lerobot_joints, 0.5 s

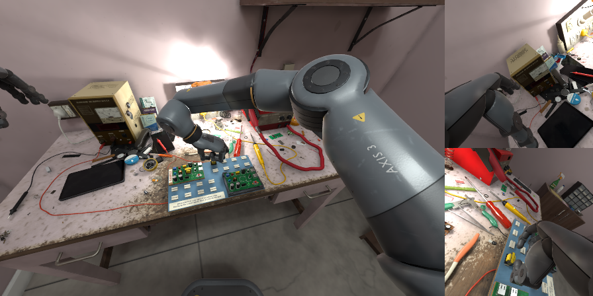R joints 112 18 -105 67 -75 102 -32, 512 31 54, 0 -1 -100, 8 -100 1, 12, tips 17 27 108, 26 66 109, 6 44 74, -13 40 66. L joints -15 93 49 109 87 -88 28, 468 500 283, -1 0 -100, -98 -21 1, 96, tips 17 13 122, 29 -106 123, 6 -107 125, -18 -107 121. Torso joints 465. Base. Head 0 43. Camera 133 1 465, 73 0 -68, 0 -100 0
{"right_j1.pos": 112.2, "right_j2.pos": 18.0, "right_j3.pos": -105.2, "right_j4.pos": 67.4, "right_j5.pos": -75.5, "right_j6.pos": 102.3, "right_j7.pos": -32.3, "right_grip.pos": 12, "right_thumb_x.pos": 16.9, "right_thumb_y.pos": 26.6, "right_thumb_z.pos": 107.5, "right_index_x.pos": 25.7, "right_index_y.pos": 65.8, "right_index_z.pos": 108.6, "right_middle_x.pos": 5.6, "right_middle_y.pos": 43.5, "right_middle_z.pos": 74.4, "right_ring_x.pos": -13.1, "right_ring_y.pos": 40.1, "right_ring_z.pos": 66.4, "left_j1.pos": -15.5, "left_j2.pos": 92.9, "left_j3.pos": 48.5, "left_j4.pos": 108.9, "left_j5.pos": 87.3, "left_j6.pos": -88.2, "left_j7.pos": 27.5, "left_grip.pos": 100, "left_thumb_x.pos": 16.9, "left_thumb_y.pos": 12.7, "left_thumb_z.pos": 121.9, "left_index_x.pos": 29.1, "left_index_y.pos": -106.0, "left_index_z.pos": 123.5, "left_middle_x.pos": 5.6, "left_middle_y.pos": -106.9, "left_middle_z.pos": 124.6, "left_ring_x.pos": -18.0, "left_ring_y.pos": -107.0, "left_ring_z.pos": 121.0, "t1.pos": 464.6, "forward.pos": 0.0, "left.pos": 0.0, "turn_left.pos": 0.0, "pan.pos": 0.0, "tilt.pos": 43.0}

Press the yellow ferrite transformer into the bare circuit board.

{"right_j1.pos": 111.6, "right_j2.pos": 17.5, "right_j3.pos": -105.4, "right_j4.pos": 67.0, "right_j5.pos": -75.8, "right_j6.pos": 101.6, "right_j7.pos": -32.1, "right_grip.pos": 12, "right_thumb_x.pos": 17.0, "right_thumb_y.pos": 26.9, "right_thumb_z.pos": 107.5, "right_index_x.pos": 25.4, "right_index_y.pos": 65.9, "right_index_z.pos": 108.6, "right_middle_x.pos": 5.6, "right_middle_y.pos": 43.6, "right_middle_z.pos": 74.4, "right_ring_x.pos": -13.3, "right_ring_y.pos": 40.0, "right_ring_z.pos": 66.1, "left_j1.pos": -15.5, "left_j2.pos": 92.9, "left_j3.pos": 48.5, "left_j4.pos": 108.9, "left_j5.pos": 87.4, "left_j6.pos": -88.2, "left_j7.pos": 27.5, "left_grip.pos": 100, "left_thumb_x.pos": 16.9, "left_thumb_y.pos": 12.7, "left_thumb_z.pos": 121.9, "left_index_x.pos": 29.1, "left_index_y.pos": -106.0, "left_index_z.pos": 123.5, "left_middle_x.pos": 5.6, "left_middle_y.pos": -106.9, "left_middle_z.pos": 124.6, "left_ring_x.pos": -18.0, "left_ring_y.pos": -107.0, "left_ring_z.pos": 121.0, "t1.pos": 464.6, "forward.pos": 0.1, "left.pos": 0.0, "turn_left.pos": 0.0, "pan.pos": 0.0, "tilt.pos": 43.0}
